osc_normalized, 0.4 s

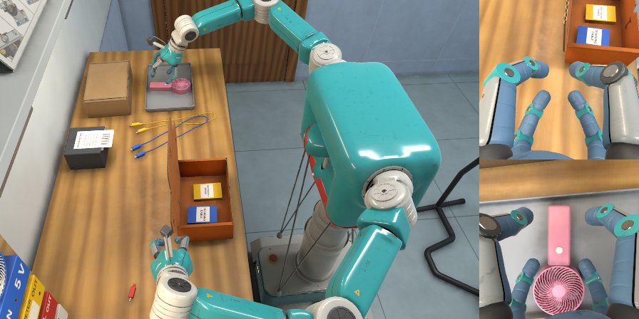R 592 -500 79, 51 -5 -86, -66 -66 -35, 68, tips 0 -41 123, 41 0 123, 0 41 123, -40 0 123. L 549 295 176, 7 -80 -59, -67 -48 57, 31, tips 0 22 123, 23 0 123, 0 -22 123, -23 0 123. Base. Camera 474 725 958, -11 -65 -75, -99 12 3

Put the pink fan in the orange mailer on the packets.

[0.022, 0.001, -0.267, 0.000, 0.000, 0.000, -0.08, 0.000, 0.000, 0.000, 0.000, 0.000, 0.000, 0.000, 0.000, 0.000, 0.000, 0.000, 0.000, 0.000, 0.000, 0.000, 0.000, 0.000, 0.000, 0.50, 0.000, 0.000, 0.000, 0.000, 0.000, 0.000, 0.000, 0.000, 0.000, 0.000, 0.000, 0.000, 0.000, 0.000, 0.000]
